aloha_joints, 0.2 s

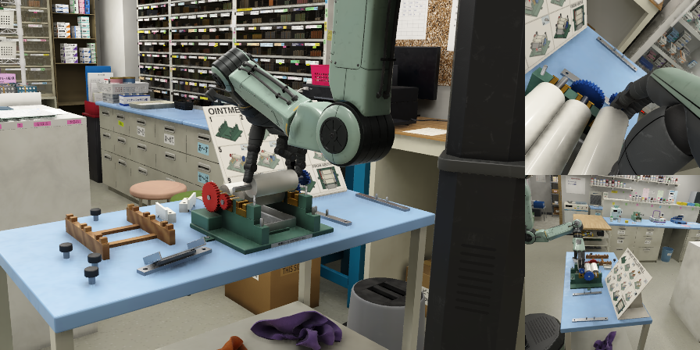R joints 27 -5 116 -39 -107 78, 336 -271 148, 0 0 -100, -48 -88 0, 115, tips 19 -12 148, 31 122 149, 9 122 150, -14 52 67. Torso joints 834. Base. Camera -135 867 420, 39 -89 -22, -92 -40 2
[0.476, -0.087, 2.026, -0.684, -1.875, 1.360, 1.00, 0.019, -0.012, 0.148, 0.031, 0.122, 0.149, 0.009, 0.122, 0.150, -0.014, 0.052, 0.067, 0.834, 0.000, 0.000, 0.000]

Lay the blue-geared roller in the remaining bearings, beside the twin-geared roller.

[0.486, -0.093, 2.034, -0.673, -1.869, 1.356, 0.87, 0.020, 0.031, 0.152, 0.029, 0.098, 0.152, 0.008, 0.103, 0.151, -0.014, 0.052, 0.067, 0.835, 0.000, 0.000, 0.000]
